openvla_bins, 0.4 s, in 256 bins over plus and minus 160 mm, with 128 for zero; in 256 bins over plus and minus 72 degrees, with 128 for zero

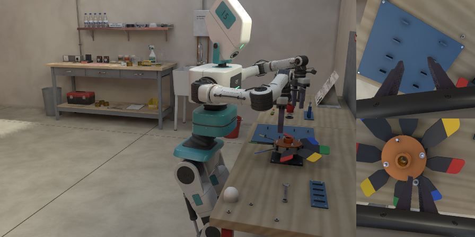R 489 54 1690, 0 97 26, -31 24 -92, 15. L 699 -77 2067, 1 97 26, 31 25 -92, 58. Base. Camera 651, -1 -97 -26

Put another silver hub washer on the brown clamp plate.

126 138 145 128 128 128 0 128 128 128 128 128 128 116 128 128 128
